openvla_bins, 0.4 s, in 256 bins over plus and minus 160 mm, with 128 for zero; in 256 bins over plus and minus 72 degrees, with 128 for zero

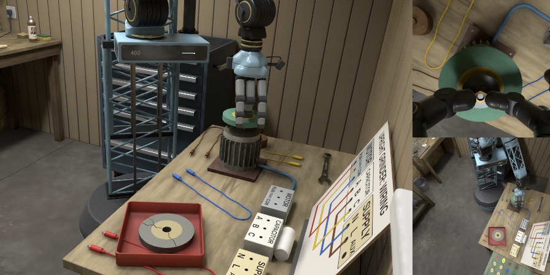R 112 -83 1155, -7 91 40, 9 41 -91, 10, tips 0 -19 157, 30 95 176, 0 15 160, -30 95 177. Base. Camera 575, 7 -91 -40

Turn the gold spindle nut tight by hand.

127 128 128 122 199 159 0 128 128 128 128 128 128 128 128 128 128 128 128 128 128 128
